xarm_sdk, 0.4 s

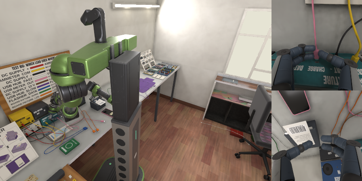R 354 -308 926, 28 -9 -96, 39 92 3, 20, tips 0 -19 129, 12 18 131, -12 18 130. L 598 -40 839, 4 -11 -99, 37 93 -8, 6, tips 0 11 127, 12 -12 130, -12 -12 130. Base. Camera -410 700 1757, 28 -82 -50, -94 -33 2
right.set_servo_cartesian([354.2, -308.2, 925.8, 178.3, 16.8, 156.7])
right.set_gripper_position(132)
right.move_thumb(0.0, -18.7, 129.3)
right.move_index(11.5, 17.7, 130.5)
right.move_middle(-11.5, 18.1, 130.1)
left.set_servo_cartesian([597.9, -40.1, 838.8, -175.1, 4.1, 158.7])
left.set_gripper_position(42)
left.move_thumb(0.0, 11.4, 127.0)
left.move_index(11.5, -11.6, 129.7)
left.move_middle(-11.5, -12.4, 130.4)
base.move(0.0, 0.0, 0.0)

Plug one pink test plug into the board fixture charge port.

right.set_servo_cartesian([354.4, -308.1, 925.8, 178.3, 16.8, 156.7])
right.set_gripper_position(130)
right.move_thumb(0.0, -19.5, 129.1)
right.move_index(11.5, 18.4, 130.5)
right.move_middle(-11.5, 18.4, 130.3)
left.set_servo_cartesian([605.7, -40.9, 841.0, -173.6, 4.0, 158.5])
left.set_gripper_position(0)
left.move_thumb(0.0, 6.6, 124.3)
left.move_index(11.5, -8.0, 127.9)
left.move_middle(-11.5, -6.4, 127.5)
